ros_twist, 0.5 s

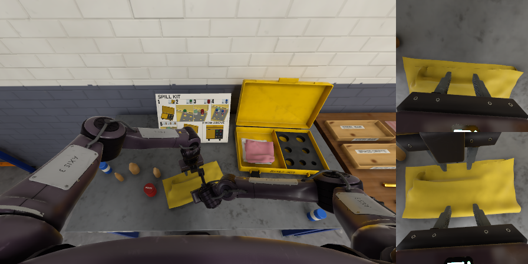R 367 -14 43, 37 15 -92, 38 -92 0, 51. L 467 33 41, -1 1 -100, 37 -93 -1, 50. Base. Head 0 52. Camera 132 0 798, 62 0 -79, 0 -100 0

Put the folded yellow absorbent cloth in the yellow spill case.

right_twist: {linear: {x: 0.000, y: 0.004, z: -0.049}, angular: {x: 0.01, y: -0.01, z: -0.03}}
right_gripper: {position: 0.051}
left_twist: {linear: {x: 0.000, y: -0.002, z: -0.048}, angular: {x: 0.00, y: 0.00, z: 0.00}}
left_gripper: {position: 0.050}
cmd_vel: {linear: {x: 0.000, y: 0.000}, angular: {z: 0.000}}
head: {pan: 0.00, tilt: 0.00}
